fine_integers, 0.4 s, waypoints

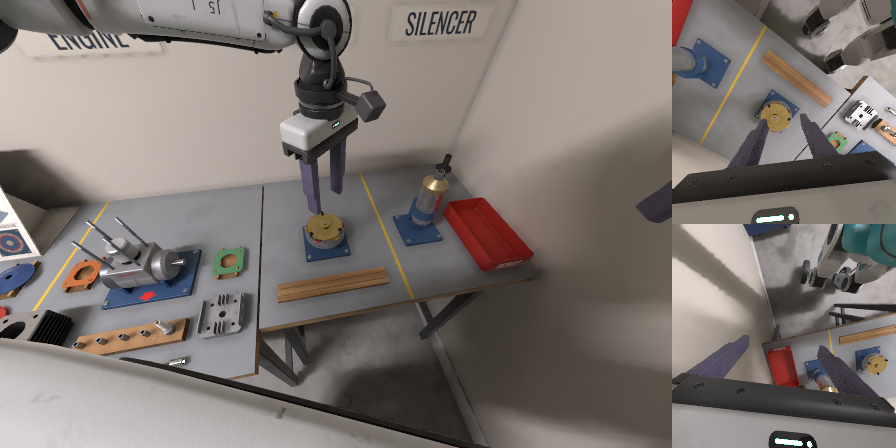R 372 -347 1173, 0 0 -100, 0 100 0, 128. L 466 100 1035, 0 0 -100, -91 41 0, 60. Base. Head 11 49. Camera 146 15 1336, 64 13 -76, 20 -98 0
37154,-34680,117311,-1,-31416,-7,12800,46596,10023,103467,-16962,26379,-9,6040,0,0,0,1991,8612

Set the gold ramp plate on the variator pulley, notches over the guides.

done
